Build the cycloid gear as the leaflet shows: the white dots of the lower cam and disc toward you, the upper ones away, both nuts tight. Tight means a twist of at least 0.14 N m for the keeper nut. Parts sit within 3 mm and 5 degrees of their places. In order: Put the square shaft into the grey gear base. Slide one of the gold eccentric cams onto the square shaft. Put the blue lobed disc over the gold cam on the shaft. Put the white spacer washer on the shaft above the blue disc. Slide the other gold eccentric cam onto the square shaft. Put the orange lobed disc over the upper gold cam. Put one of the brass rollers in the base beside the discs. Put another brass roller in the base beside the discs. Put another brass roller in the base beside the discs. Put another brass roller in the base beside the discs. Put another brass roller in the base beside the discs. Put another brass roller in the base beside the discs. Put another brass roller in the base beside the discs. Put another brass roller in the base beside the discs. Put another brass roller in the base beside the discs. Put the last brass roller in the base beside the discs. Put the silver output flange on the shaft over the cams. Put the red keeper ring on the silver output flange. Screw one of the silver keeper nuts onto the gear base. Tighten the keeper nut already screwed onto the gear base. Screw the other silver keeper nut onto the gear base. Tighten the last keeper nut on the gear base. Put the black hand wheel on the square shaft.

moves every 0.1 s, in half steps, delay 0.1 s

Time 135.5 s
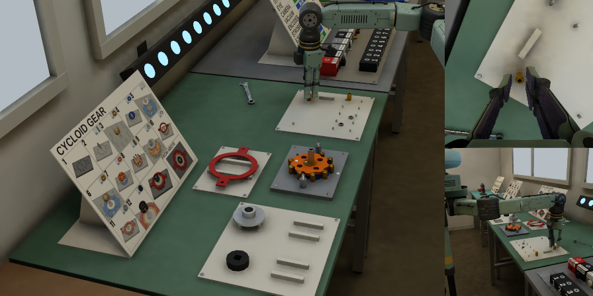C531 R558717697500600500523500403024e647658676

hold
hold
hold
hold
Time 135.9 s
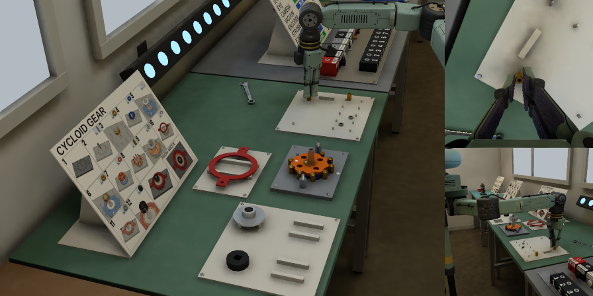C531 R559717697500600500523500403012e647657676

R500500500500500500497
R500500500500500500497
R500500500500500500497
R500500500500500500504
hold
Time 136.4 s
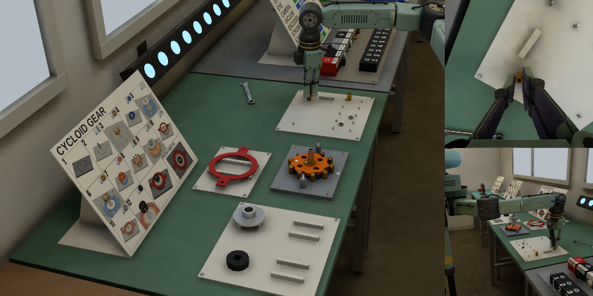C531 R559717697500600500523500403012e647657676

hold
R500488500
R500472500
R499448498
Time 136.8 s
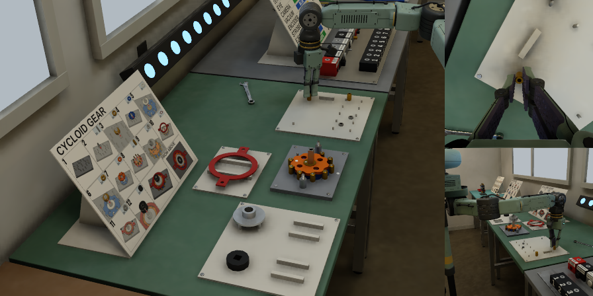C531 R558716697500600500523500403011e647657676

R499434496e495462494
R497438479500502500500
R495454454500504500500
R493474427500506500500
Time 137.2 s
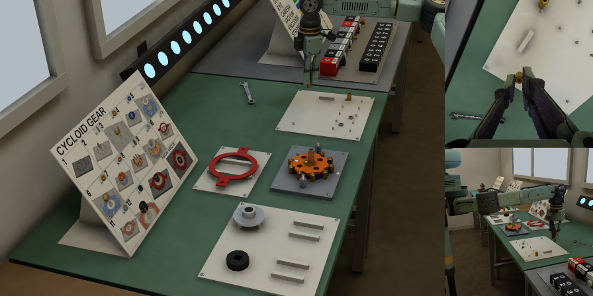C531 R558704695500600500523500403011e646651675

R490492408499508498500e497486497
R488498394499510498500e492484497
R487498390499510498500e487488498
R487498390498510501500e482488497
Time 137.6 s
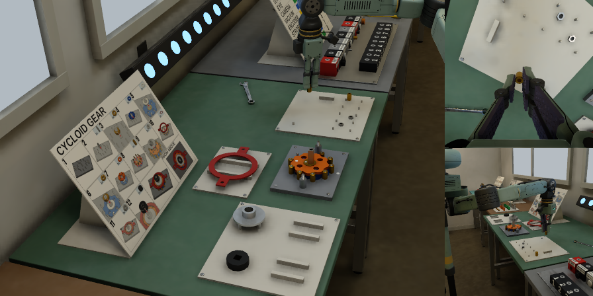C531 R556701676500600501517501401011e646647675

R487500390497510500500e475484495
R489500388497510500500e468482493
R488498387498510501500e459484493
R489498391500510500500e454484492
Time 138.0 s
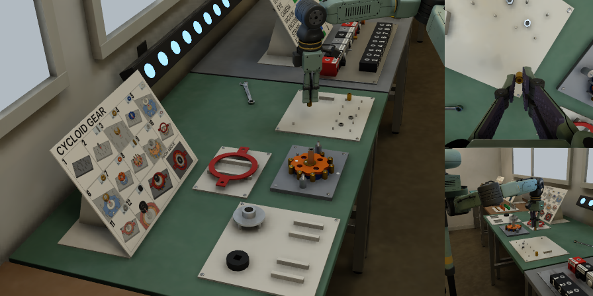C531 R553700652500600501509501400011e641643674

R487498390499510498500e446482489
R487498393497510500500e444480484
R487498393498508501500e442478481
R489500401498508501500e436504486
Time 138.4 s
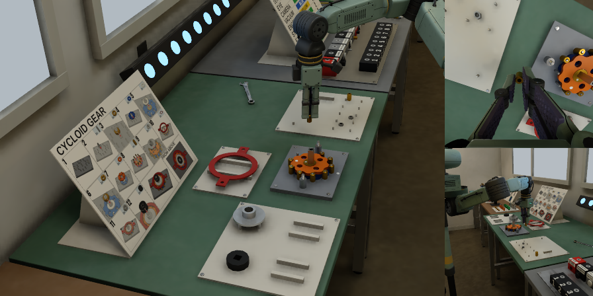C531 R550700628500600501502501400011e629639671

R491504416497508500500e437524491
R493520440497506500500e452524493
R497534469
R500536487
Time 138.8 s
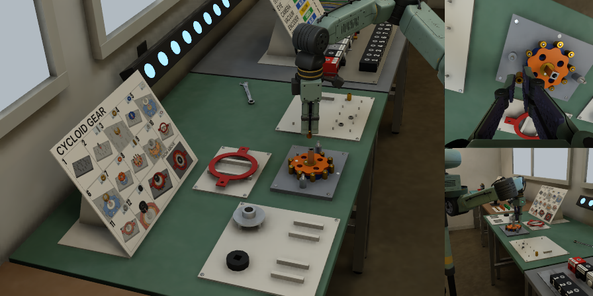C531 R548702609500600500496500400011e616641668

R500530497500500500500
R500516500
hold
hold
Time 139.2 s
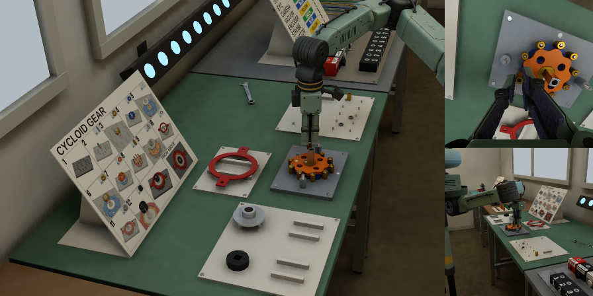C531 R548708607500600500496500400011e614644669

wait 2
R498500501
hold
R500500503
hold
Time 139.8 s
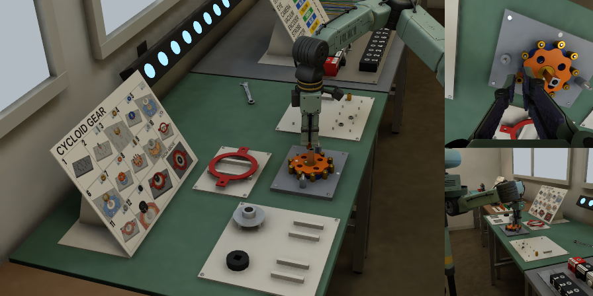C531 R548708608500600500496500400011e614644669

hold
hold
R502504499
R502508499
R500512500
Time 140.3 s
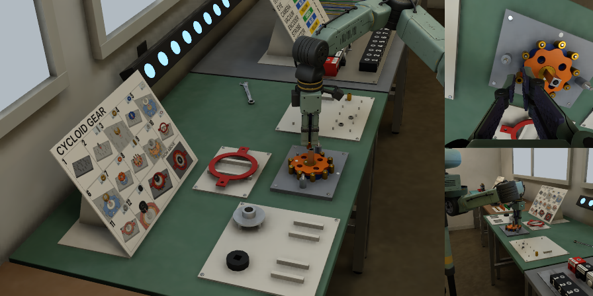C531 R548708608500600500496500400011e615644669

R500514500
R500518500
R502520499
R502518499
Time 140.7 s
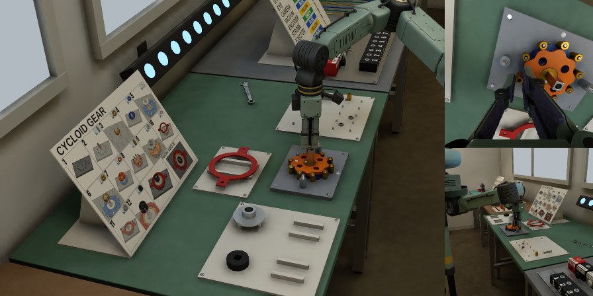C531 R548711608500600500496500400011e614646669

R500512500
R500506500
hold
hold
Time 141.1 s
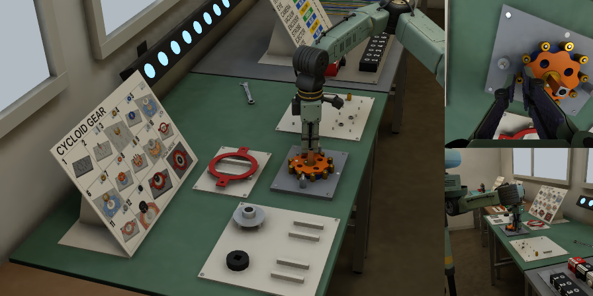C531 R548714608500600500496500400011e614647669

hold
R500500500500500500514
R500500500500500500507
hold
hold
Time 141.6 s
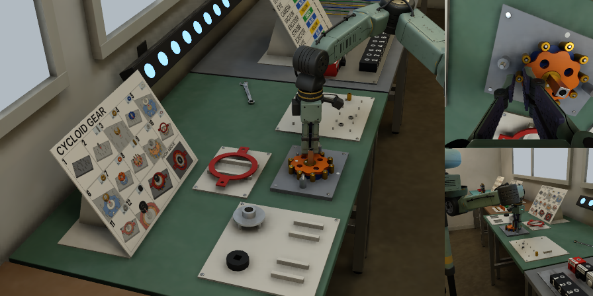C531 R548714608500600500496500400016e614647669

R500494500
R500482500e507484499
R501468504
R503456510
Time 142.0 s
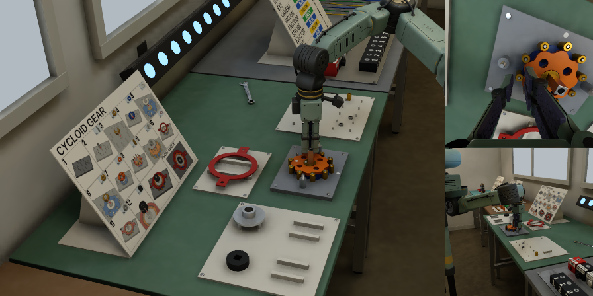C531 R548713608500600500496500400019e614646669

R512460526500500500506
R524478550
R536494572e578506523
R541498588e593508523
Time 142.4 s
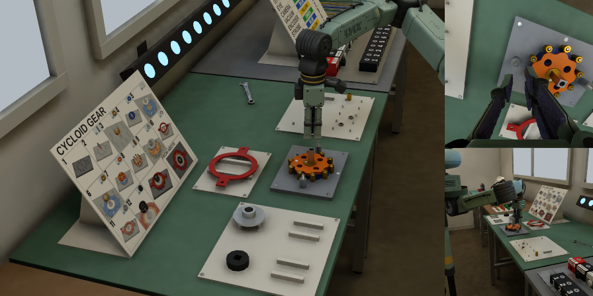C531 R551705614500600500496500400022e621644671

R546498597e597512517
R546500597e595516513
R546500597e589514506
R547500602e585516501
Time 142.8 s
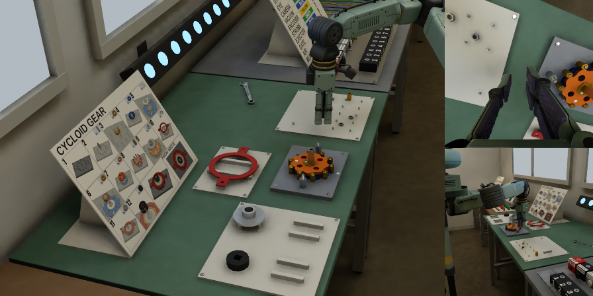C531 R561705634500600500496500400025e642647674

R549500600e580520498
R546500597e570512493
R546500597e565508489
R546500597
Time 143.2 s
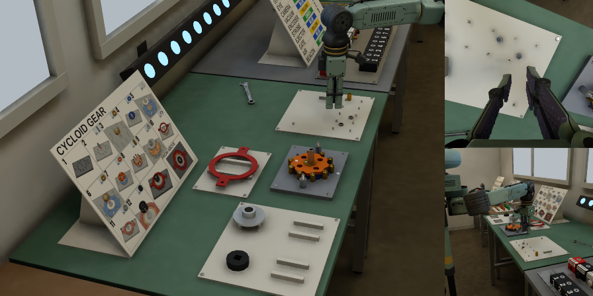C531 R572705656500600500496500400025e661650674

R546500597
R547500602e543510489
R545500593e538504489
R542500586e529506491
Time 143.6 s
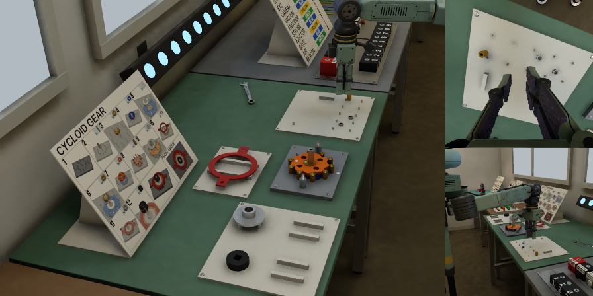C531 R582705678500600500496500400025e672654671

R530512566e517512496
R519530541e511516498
R508538519e506518500
R504534507e501516502
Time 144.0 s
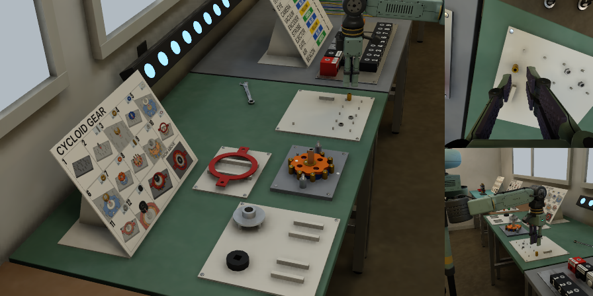C531 R590708692500600500496500400025e677656670

R501522502e498508501
R499510498
R499502498
hold
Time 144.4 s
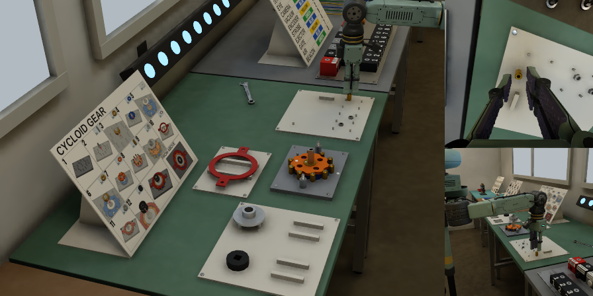C531 R590713693500600500496500400025e677658670

hold
R498510501
R497520503
R498522501
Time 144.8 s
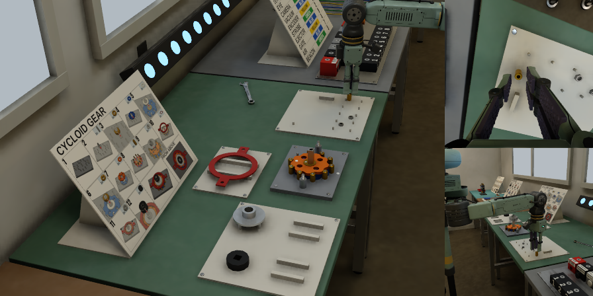C531 R590714693500600500496500400025e677659670

R500516500
hold
R500502500
R500500500500500500484
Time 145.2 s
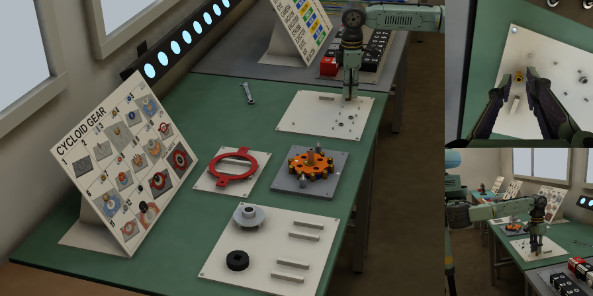C531 R590717693500600500496500400025e677661671

hold
hold
hold
hold
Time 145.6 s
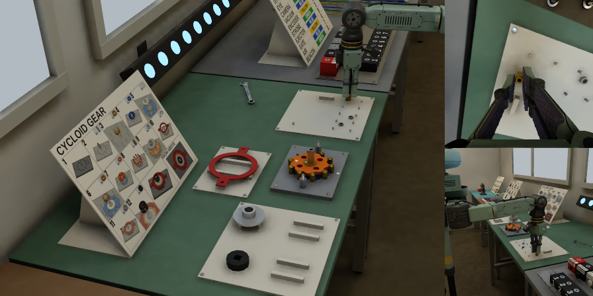C531 R590717693500600500496500400012e677661671

hold
R500500500500500500496
hold
hold
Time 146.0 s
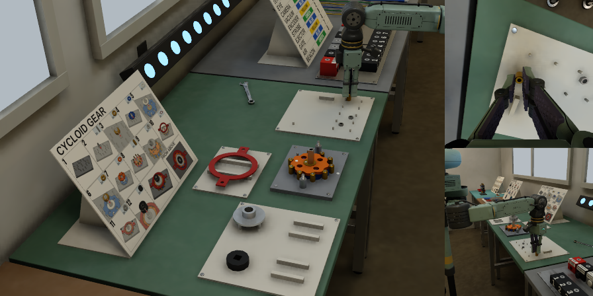C531 R590717693500600500496500400011e677661671

hold
hold
R500488500
R500472500
R500450500
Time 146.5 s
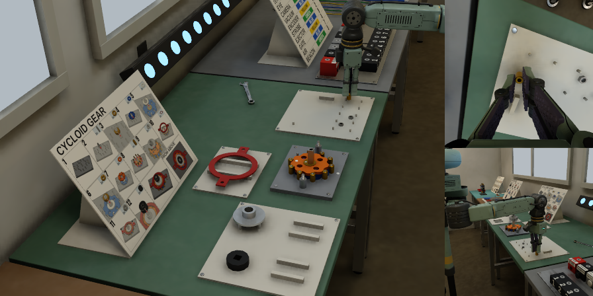C531 R590715693500600500496500400011e677661671

R497434497e495460497
R490438482500502500500
R479454463500504500500
R466476439499508498500
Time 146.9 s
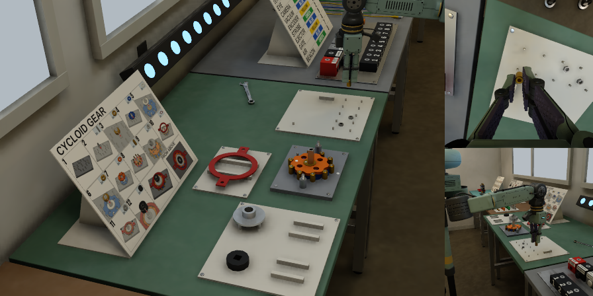C531 R588703691500600501495501400011e676654670

R454490418499510498500e465484509
R449498409500510500500e458484510
R447500404498510501500e452482509
R447500404498512501500e444480508
